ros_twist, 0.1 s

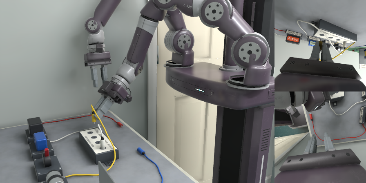R 414 -215 158, 0 20 -98, 100 0 0, 28. L 484 -62 91, 73 20 -66, -26 96 1, 12. Base. Camera 750 791 418, -43 -86 -27, -89 45 -1

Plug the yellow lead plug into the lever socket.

right_twist: {linear: {x: 0.000, y: 0.000, z: 0.000}, angular: {x: 0.00, y: 0.00, z: 0.00}}
right_gripper: {position: 0.028}
left_twist: {linear: {x: 0.036, y: 0.011, z: -0.049}, angular: {x: 0.00, y: 0.00, z: 0.00}}
left_gripper: {position: 0.000}
cmd_vel: {linear: {x: 0.000, y: 0.000}, angular: {z: 0.00}}
